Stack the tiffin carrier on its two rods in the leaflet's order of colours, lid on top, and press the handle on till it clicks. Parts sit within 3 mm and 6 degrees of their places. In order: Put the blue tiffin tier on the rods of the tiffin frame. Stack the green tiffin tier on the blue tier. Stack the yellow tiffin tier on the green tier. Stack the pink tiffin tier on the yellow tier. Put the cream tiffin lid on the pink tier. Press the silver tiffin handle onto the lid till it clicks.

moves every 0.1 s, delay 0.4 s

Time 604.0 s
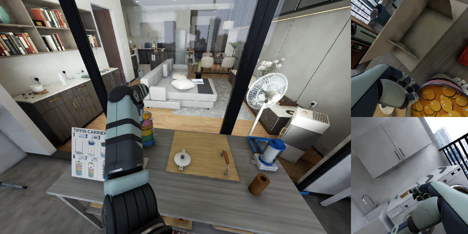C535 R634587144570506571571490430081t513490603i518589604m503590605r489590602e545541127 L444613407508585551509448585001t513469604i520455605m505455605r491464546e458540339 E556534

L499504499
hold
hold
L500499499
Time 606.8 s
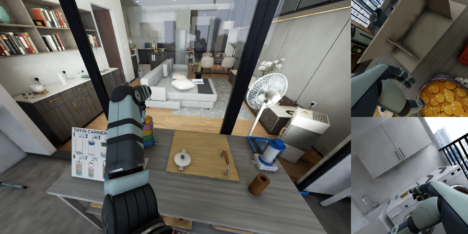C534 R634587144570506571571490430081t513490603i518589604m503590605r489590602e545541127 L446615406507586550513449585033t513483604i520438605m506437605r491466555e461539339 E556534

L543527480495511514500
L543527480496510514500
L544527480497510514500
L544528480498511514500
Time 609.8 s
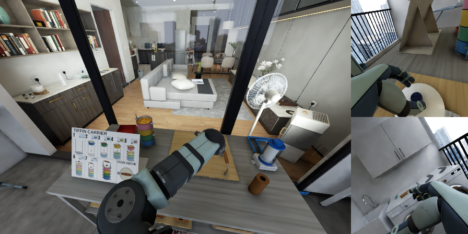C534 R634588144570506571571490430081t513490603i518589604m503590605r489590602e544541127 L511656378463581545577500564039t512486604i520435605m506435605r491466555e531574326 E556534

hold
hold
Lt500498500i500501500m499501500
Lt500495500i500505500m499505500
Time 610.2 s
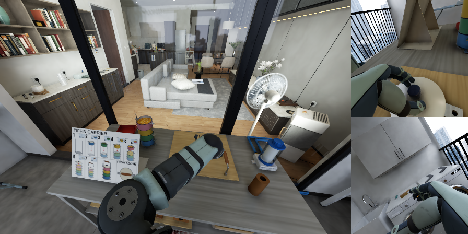C534 R634588144570506571571490430081t513490603i518589604m503590605r489590602e544541127 L511663378463581545577500564039t512486604i520435605m506435605r491466555e530580326 E556534

Lt500491500i500508500m499508500
Lt500490500i500510500m500511500
Lt500496500i500501500m500501500
Lt501489497i499502499m499503498r500500498
Lt502482494i499504498m499506497
Lt502482494i499506498m499508497r500500497
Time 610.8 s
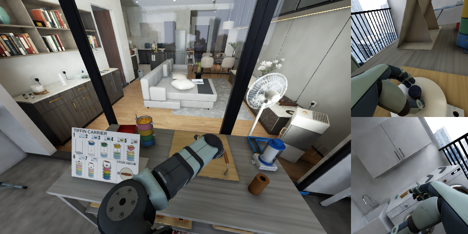C534 R634588144570506571571490430081t513490603i518589604m503590605r489590602e544541127 L511663378463581545577500564031t513482604i520439605m506437605r491466555e531580327 E556534

Lt502482494i499507498m499510498
L498501500t501486496i499508498m499506499r500500498
L498500500t502484495i499509498m499507499r500500498
L499495500r500500498
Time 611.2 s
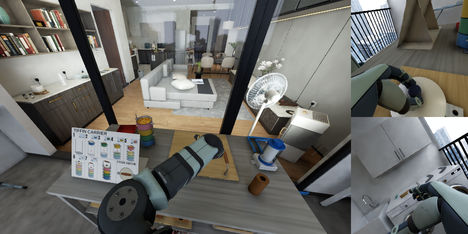C534 R634588144570506571571490430081t513490603i518589604m503590605r489590602e544541127 L511663378463581545577500564023t513477604i519444604m506440604r491466554e530580326 E556534

L499489501t502482494i499510498m500507499r500500498
L499480501501500500500t502485496i499509498m500506499r500499498
L498475500t501489497i499508498m500505499r500499498
L499478500t501487496r500499498
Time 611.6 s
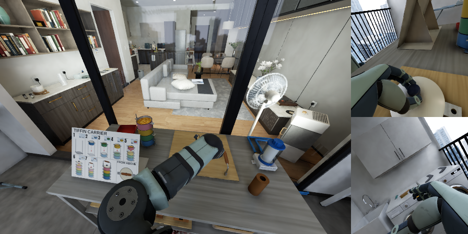C534 R634588144570506571571490430081t513490603i518589604m503590605r489590602e544541127 L511662378463581545577500564019t513475603i519444604m505443604r491466551e530580327 E556534

L499484500t502485495i499509498m500506498
Lt502483494i499510497m500507497r500499499
Lt502482494m500508497r500499499
Lt502481494i499511497m500509497
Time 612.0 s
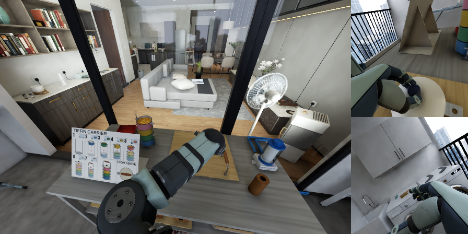C534 R634588144570506571571490430081t513490603i518589604m503590605r489590602e544541127 L511656378463581545577500564019t513475604i519444605m505443605r491465549e530573326 E556534

L498499500
hold
L499498500
L499493501
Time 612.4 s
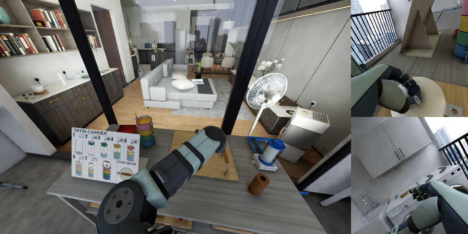C534 R634588144570506571571490430081t513490603i518589604m503590605r489590602e544541127 L511652378463581545577500564019t512475604i519444605m505443604r491464547e531570326 E556534

L497486501500501500500
L492478503500505500500
L487472507500509500500e495468495
L481468511500513500500e492463495
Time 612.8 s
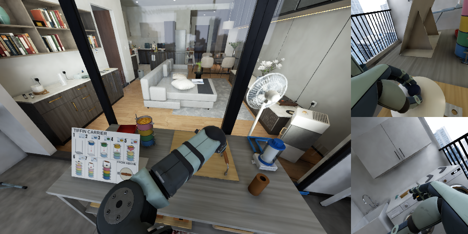C534 R634588144570506571571490430081t513490603i518589604m503590605r489590602e544541127 L511651378463581545577500564019t512475604i520445605m505443605r491464547e531570326 E556534

L476468514500517500500e488461495
L473468516500519500500e485461495
L473468516500519500500
L473467516500519500500
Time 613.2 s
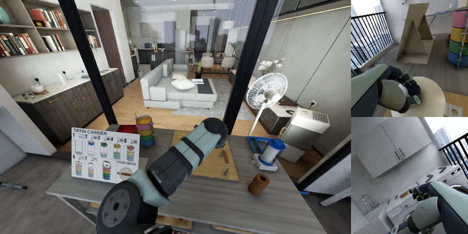C534 R634588144570506571571490430081t513490603i518589604m503590605r489590602e544540127 L507642380467581549583500556019t512475604i520445605m505443605r491464547e529561325 E556534

L473467516500520501500
L472467516500520501500
L472467516500519500500
L472467517500519500500
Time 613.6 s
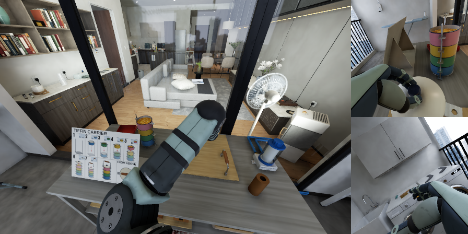C534 R634588144570506571571490430081t513490603i518589604m503590605r489590602e544541127 L499630386479581555594500535019t512475604i520445605m505443605r491464547e523544322 E556534

L472468517500520501500
L472468516500519501500
L472467516500519500500
L472467517500520500500
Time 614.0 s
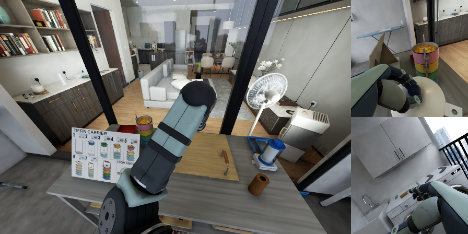C534 R634588144570506571571490430081t513490603i518589604m503590605r489590602e544541127 L488617392496581558600500507019t512475604i520445605m505443605r491464547e513530319 E556534

L471468517500520501500e465483489
L472468516500519501500e474487488
L473467516500519501500e479490490
L474467517499520500500e479493494
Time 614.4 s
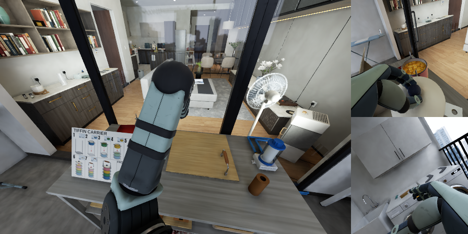C534 R634588144570506571571490430081t513490603i518589604m503590605r489590602e544541127 L478604399512581557598500479019t512475604i520445605m505443605r491464547e498519316 E556534

L473467517499520500500e478497499
L473467517500520500500e477500504
L473467517500520500500t503481493i498511496e475503509
L473468517500520500500e472507513
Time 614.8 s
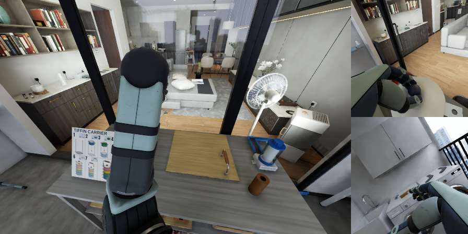C534 R634588144570506571571490430081t513490603i518589604m503590605r489590602e544541127 L467590406527581551588501452019t512475604i520445605m505443605r491464547e486513311 E556534

L474470517500520501500e468511517
L474477517501520501500e463517522
L475490516501519500500e462523526
L481517512500514500500e475526529
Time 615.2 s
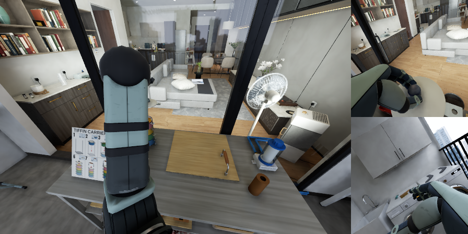C534 R634588144570506571571490430081t513490603i518589604m503590605r489590602e544541127 L457577413541582541571500429019t512475604i520445605m505443605r491464547e476513313 E556534

L489541508500509500500e492527530
L496553504e505525528
L500552501500502500500e507522523
L501544499
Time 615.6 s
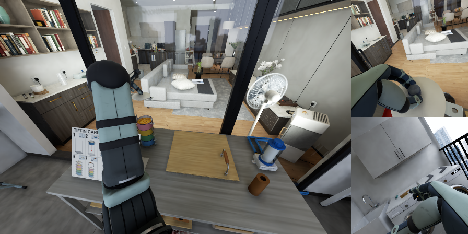C534 R634587144570506571571490430081t513490603i518589604m503590605r489590602e544541127 L446568420550582528548502412019t513475604i519445605m505444605r491464547e462519321 E556534

L500536498
L499525498
L499516499
L500508499
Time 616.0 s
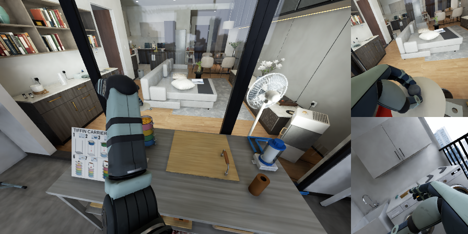C535 R634587144570506571571490430081t513490603i518589604m503590605r489590602e544541127 L443590422552582523540501408019t513475604i519445605m505444605r491464547e461530332 E556534

hold
hold
hold
L499498499
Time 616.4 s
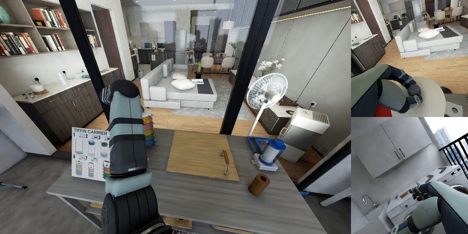C534 R634587144570506571571490430081t513490603i518589604m503590605r489590602e545541127 L444599422552582524540501408019t513475604i519445605m505444605r491464547e461534336 E556534

hold
L500498499
hold
hold
L500499498
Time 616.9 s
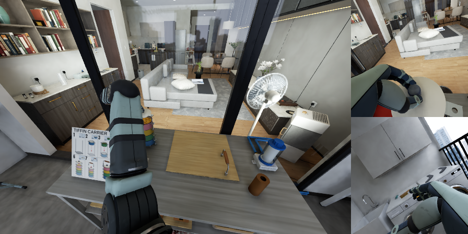C534 R634587144570506571571490430081t513490603i518589604m503590605r489590602e545541127 L444600421552582524540501408019t513475604i519445605m505444605r491464547e461534336 E556534

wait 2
L500502499
L500506498500501500500
L500509497
L500508497499502500500
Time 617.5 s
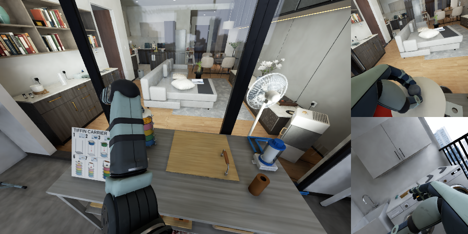C534 R634587144570506571571490430081t513490603i518589604m503590605r489590602e545541127 L444600421552582524540501408019t513475604i519445605m505444605r491464547e462534336 E556534

L500507498
L500507499
L499506499t501481494
L499505499
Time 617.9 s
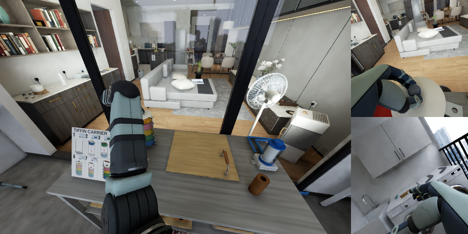C534 R634587144570506571571490430081t513490603i518589604m503590605r489590602e545541127 L444602421552582523539501408019t513475604i519445605m505444605r491464547e461535337 E556534

L500503499
hold
hold
hold
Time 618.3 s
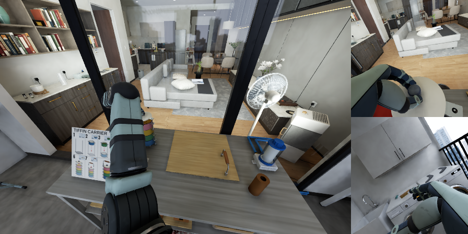C534 R634587144570506571571490430081t513490603i518589604m503590605r489590602e545541127 L444606420552582522538500407019t513476604i519445605m505444605r491464547e460536338 E556534

L500502499
L500506500499499500500
L499509500
L499509500
L499509500499500500500
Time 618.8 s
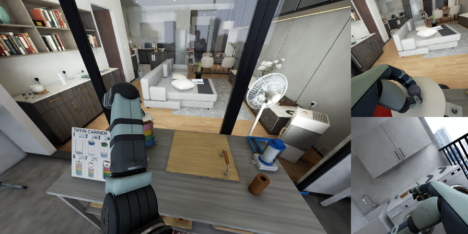C534 R634587144570506571571490430081t513490603i518589604m503590605r489590602e545541127 L444607420552582522538500407019t512476604i519445605m505444604r491464547e460537338 E556534

L500508499
L500504499499500499500
L500501499
hold
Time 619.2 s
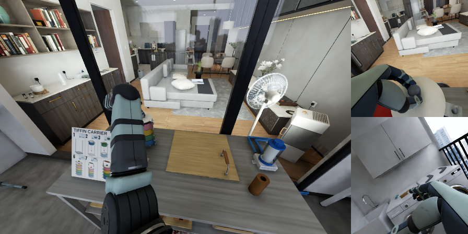C534 R634587144570506571571490430081t513490603i518589604m503590605r489590602e545541127 L444609421552583521539499408019t512476604i519445605m505444604r491464547e460538339 E556534

hold
hold
hold
hold
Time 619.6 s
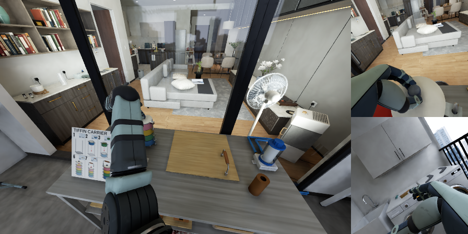C534 R634587144570506571571490430081t513490603i518589604m503590605r489590602e545541127 L444612421553583520539498408019t512476604i519445605m505444605r491464547e460540339 E556534

L500500499t503480493
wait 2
Lt502485495i499508498m500506498
Lt500495499i500503500m500502500
Lt499500500i500499500m500499500
Lt500501500
Lm500499500
Lt500501500i500499500m500499500
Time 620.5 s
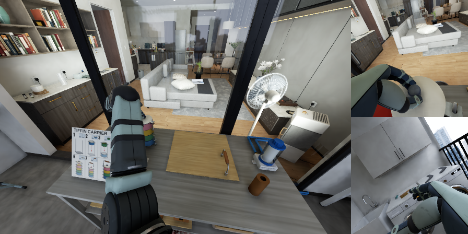C534 R634587144570506571571490430081t513490603i518589604m503590605r489590602e545541127 L444613421553582520539498408019t512476604i519445605m505444604r491464547e460540340 E556534

Lt500502500i500497500m500497500
Lt500504500i500495500m500494500
Li500497500
Li500499500m500495500
Li500501500
Lm500499500
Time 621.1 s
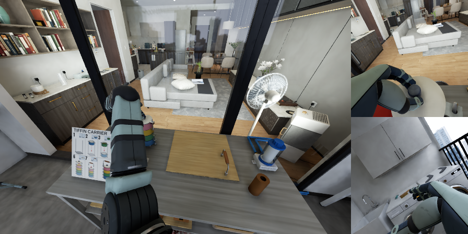C534 R634587144570506571571490430081t513490603i518589604m503590605r489590602e545541127 L444613421553582520539498408025t512479605i519442605m505441604r491464547e460540340 E556534

Li500501500m500502500
hold
Lm500502500
L500498499t500503500i500498500m500500501r500501502
L500491499t500504500i500496500m500498501r500502505
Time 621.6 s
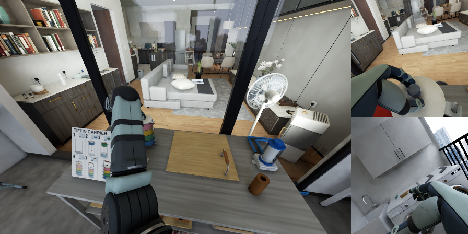C534 R634587144570506571571490430081t513490603i518589604m503590605r489590602e545541127 L444613421553583520539498408031t512482605i519440605m505436604r491464547e460540340 E556534

L501482499500500501500r500502506
L507473497501503502500i501497500r500501505
L516471493501507502500m499500500r500500504
L527484488502511504500t501500500
L537502484503515506500
L542512483504518507500
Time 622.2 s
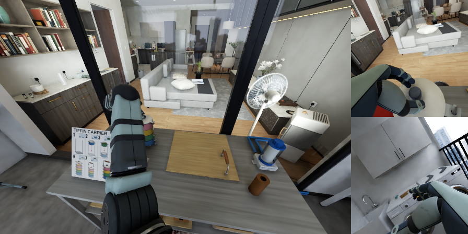C534 R634587144570506571571490430081t513490603i518589604m503590605r489590602e545541127 L444609421552583520539498408036t512485605i519437605m506436605r492466551e460538339 E556534

L542515484505519506500m501500500
L542515483505519505500
L542515482505518505500
L542514482506518505500e522504502
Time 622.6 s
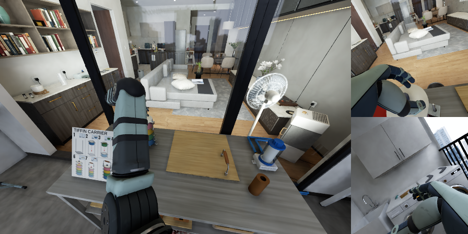C534 R634587144570506571571490430081t513490603i518589604m503590605r489590602e545541127 L455603417550585515524503403037t513486605i520436605m505436605r491466555e467533336 E556534

L542515482506519505500
L542515482506519504500
L541514482506518503500
L540514482507518502500
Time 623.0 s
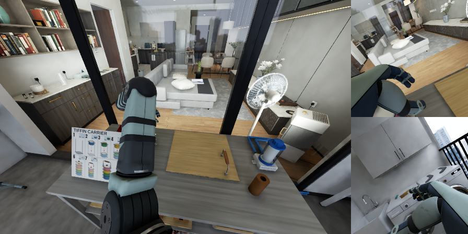C534 R634587144570506571571490430081t513490603i518589604m503590605r489590602e545541127 L473609409546588509497511401037t513486605i520436605m506436605r491466555e476532336 E556534

L541515482508518502500
L542515482508519502500
L541515482507519501500
L541514483507518500500
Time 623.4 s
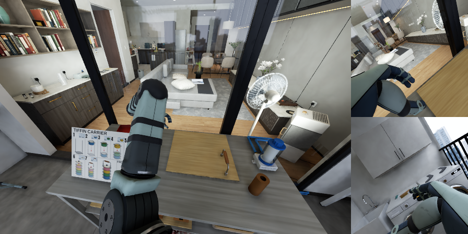C534 R634587144570506571571490430081t513490603i518589604m503590605r489590602e544540127 L488615403542590506473519405037t513486605i520436605m506436605r491466555e483534337 E556534

L540515483508518500500e504508505
L540514482508518500500e503509505
L540514482508518499500
L541515482507518498500e506515507
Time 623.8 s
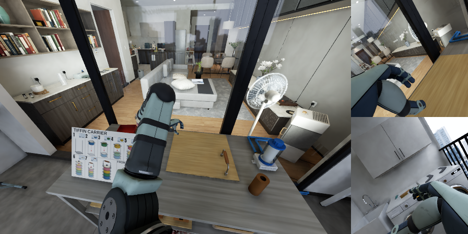C534 R634587144570506571571490430081t513490603i518589604m503590605r489590602e544540127 L506621396541591505449527419037t513486605i520436605m506436605r491466555e489538339 E556534

L542515482507518497500e502516508
L541514483507518497500e505519508
L539514483507518497500
L540514482507519496500e510524507
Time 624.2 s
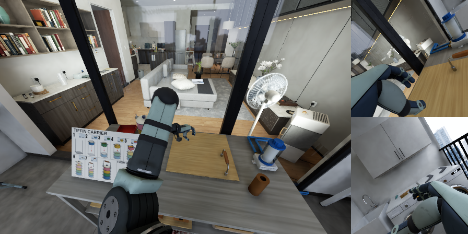C534 R634587144570506571571490430081t513490603i518589604m503590605r489590602e544541127 L526628388542591505428537441037t513486605i520436605m506436605r491466555e492542341 E556534

L541515482507519495500e507526507
L540515483506518495500e510529506
L539514483505517495500
L537513483505516494500
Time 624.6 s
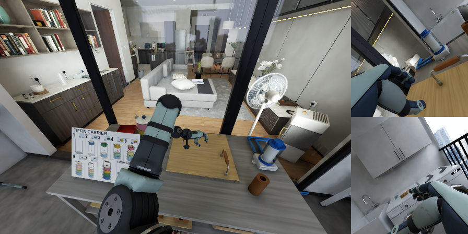C534 R634588144570506571571490430081t513490603i518589604m503590605r489590602e544541127 L543634381546589503417544466037t513486605i520436605m506436605r491466555e495550344 E556534

L534512485504515494500
L525509489503512496500
L515506493502507497500
L507502496501503498500
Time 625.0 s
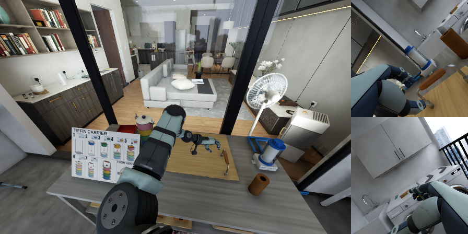C534 R634588144570506571571490430081t513490603i518589604m503590605r489590602e544541127 L561641373552585497415552493037t513486605i520436605m506436605r491466555e499562346 E556534

hold
hold
hold
hold
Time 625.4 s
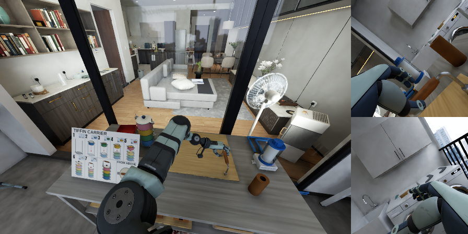C534 R634588144570506571571490430081t513490603i518589604m503590605r489590602e544541127 L572645369556582492419557511037t513486605i520436605m506436605r491466555e504573346 E556534

hold
L498499501
hold
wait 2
L503505500
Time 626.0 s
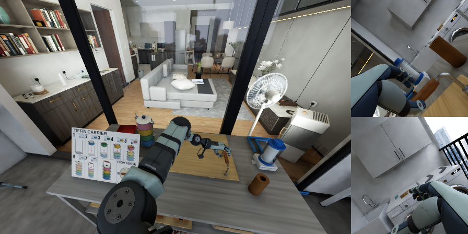C534 R634588144570506571571490430081t513490603i518589604m503590605r489590602e544541127 L573645368557582492419557511037t513486605i520436605m506436605r491466555e504574346 E556534

L508511500
L511516499
L512517498
L511515498
L508511498
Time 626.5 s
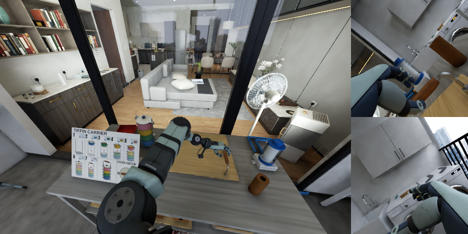C534 R634588144570506571571490430081t513490603i518589604m503590605r489590602e544541127 L574646369557582492419557511037t513486605i520436605m506436605r491466555e504575346 E556534

L504506499
hold
hold
Lr500501501
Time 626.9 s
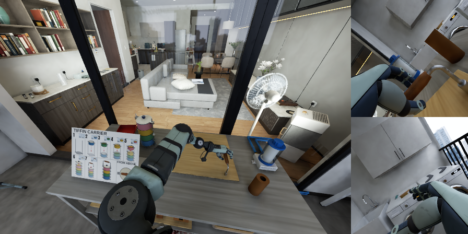C534 R634588144570506571571490430081t513490603i518589604m503590605r489590602e544541127 L579653368557582492419557511037t513486605i520436605m506436605r491466555e506583345 E556534

hold
hold
Lt500496500i500503500m500504500
Lt500495500i500504500m500505500
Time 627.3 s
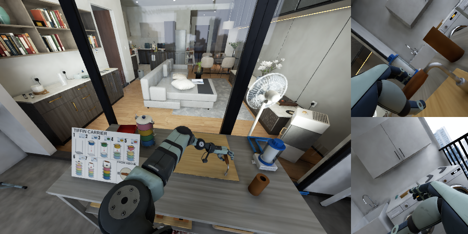C534 R634588144570506571571490430081t513490603i518589604m503590605r489590602e544541127 L580654368557582492419557511037t513486605i520436605m506436605r491466555e507585345 E556534

Lt500495500i500504500m500505500
Lt500495500i500504500m500505500
Lt500496500i500504500m500505500
Lt500496500i500504500m500505500
Lt500495500i500504500m500505500
Li500504500m500505500
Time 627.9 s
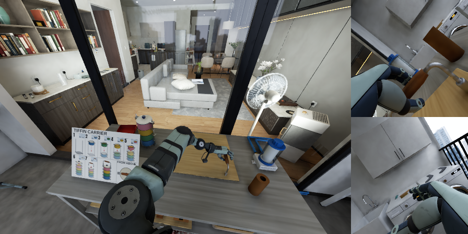C534 R634588144570506571571490430081t513490603i518589604m503590605r489590602e544541127 L580654368557582492419557512029t513481605i520439605m506440605r491466555e507585345 E556534

Lt500495500i500504500m500506500
Lt500495500i500504500m500506500
Lt500495500i500504500m500506500
Li500504500m500506500
